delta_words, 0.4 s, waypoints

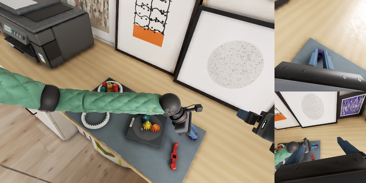R 322 327 206, 29 67 68, 90 6 -44, 110. L 271 646 351, 64 75 -19, -28 0 -96, 18. Camera 685, 2 73 68, 100 -3 0

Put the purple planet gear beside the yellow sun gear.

R right 0 L left 3 up 40 ccw 1 close 7
